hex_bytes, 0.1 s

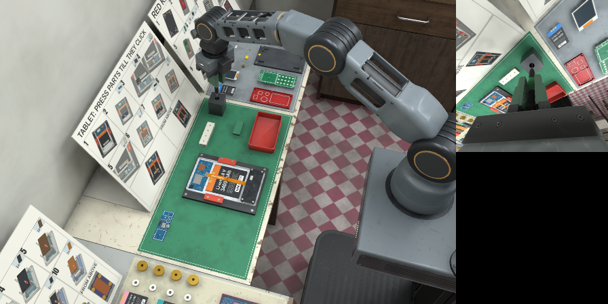R -45 990 1008, 1 100 -1, 72 0 69, 13. Base. Camera 1121, -1 80 60, 100 1 0

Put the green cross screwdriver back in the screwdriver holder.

805802877800800800ECE800800800
